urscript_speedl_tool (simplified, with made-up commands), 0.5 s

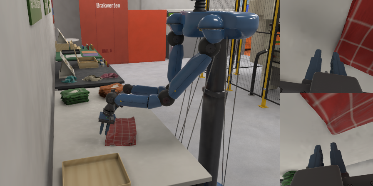R -208 744 1831, -54 83 15, -28 0 -96, 18. L -224 726 1445, -26 96 -4, 95 27 14, 22. Base. Camera 800, 0 31 95, 100 0 0

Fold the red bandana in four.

right: speedl(in_tool([-0.012, 0.012, -0.052, 0.00, 0.26, 0.21]), a=5)
right: rq_move(197)
left: speedl(in_tool([0.049, 0.055, -0.062, -0.05, -0.09, -0.41]), a=5)
left: rq_move(196)
set_base([0.000, 0.000, 0.000])
